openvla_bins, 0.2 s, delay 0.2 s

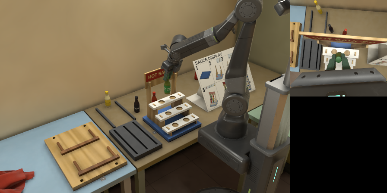R 118 -101 1550, -20 67 71, 72 -40 58, 17. Base. Camera 1844, -3 -85 -53

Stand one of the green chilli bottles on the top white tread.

123 136 132 128 128 128 1 128 128 128
